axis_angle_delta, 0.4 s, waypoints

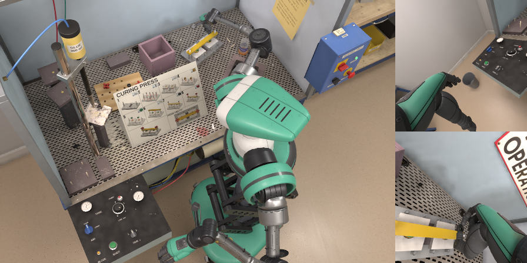R -23 -837 134, -21 -2 -98, 16 -99 -1, 7, tips 18 31 106, 18 61 108, 7 45 63, -10 43 56, -22 42 51. L 410 314 255, 0 0 -100, -100 0 0, 96, tips 15 12 123, 21 -106 124, 4 -106 125, -13 -107 122, -28 -104 102. Base. Camera 490 709 1758, -16 -49 -86, -97 25 4

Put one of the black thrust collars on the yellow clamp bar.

right position: -5.5 -2.3 -2.9; rotation: -0.09 0.06 -0.99 4.7; gripper: 0.0; thumb: 0.0 0.3 -0.2; index: 0.1 -0.5 -0.2; middle: 0.0 0.0 0.0; ring: 0.0 0.0 0.0; little: 0.0 -0.1 0.0
left position: 0.0 0.0 0.0
